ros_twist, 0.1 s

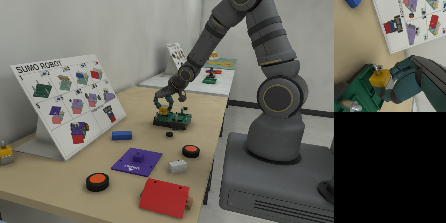R 443 -258 76, 0 -47 -88, 100 0 0, 25, tips 13 20 104, 17 57 105, 3 58 105. Base. Camera 175 652 378, 26 -91 -32, -96 -29 5

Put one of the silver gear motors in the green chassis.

twist: {linear: {x: 0.002, y: 0.004, z: -0.004}, angular: {x: 0.00, y: 0.00, z: 0.00}}
gripper: {position: 0.010}
thumb: {thumb_x: 0.000, thumb_y: 0.000, thumb_z: 0.000}
index: {index_x: 0.000, index_y: 0.000, index_z: 0.000}
middle: {middle_x: 0.000, middle_y: 0.000, middle_z: 0.000}
cmd_vel: {linear: {x: 0.000, y: 0.000}, angular: {z: 0.00}}
